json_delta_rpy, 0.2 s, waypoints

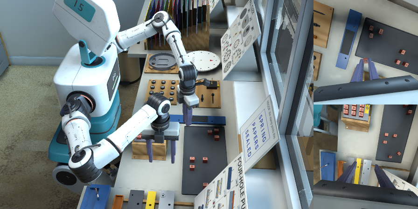R 380 -320 949, 0 0 -100, 100 1 0, 70. L 456 10 850, 0 -1 -100, 47 -88 1, 17. Base. Camera 518 -1254 1958, -12 77 -62, 99 12 -5

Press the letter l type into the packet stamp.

{"right": {"position": {"x": -0.2, "y": 0.3, "z": 0.2}}, "left": {"position": {"x": -39.5, "y": -11.0, "z": 29.0}, "rotation": {"roll": 0.0, "pitch": 0.0, "yaw": -22.5}, "grip": 0.00}, "base": {"forward": 0.1, "left": 0.0, "turn_left": 0.0}}
